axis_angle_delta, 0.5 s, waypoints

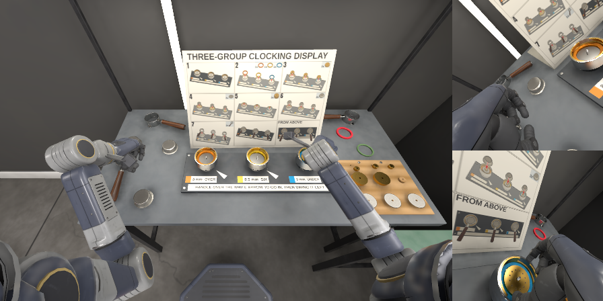R 531 -323 74, 20 -8 -98, 75 -63 20, 35, tips 15 13 124, 15 81 126, 6 44 74, -10 41 66, -22 39 59. L 457 292 121, 1 0 -100, -98 19 -1, 4, tips 18 -33 106, 18 -61 108, 7 -43 74, -10 -40 66, -21 -39 60. Base. Head 0 53. Camera 107 0 660, 60 0 -80, 0 -100 0

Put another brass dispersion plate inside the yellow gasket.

right position: -1.2 -4.3 2.4; rotation: -0.01 1.00 0.00 0.5; gripper: 4.4; thumb: 0.0 -0.7 0.0; index: 0.0 0.6 0.0; middle: 0.0 0.0 0.0; ring: 0.0 0.0 -0.1; little: 0.0 0.0 0.0
left position: 0.0 0.0 0.0; rotation: -0.02 -0.44 -0.90 0.7; gripper: 0.5; thumb: 0.0 0.0 0.0; index: 0.0 0.0 0.0; middle: 0.0 -0.1 0.0; ring: 0.0 0.0 0.0; little: 0.0 0.0 0.0
base: 0.0 0.0 0.0
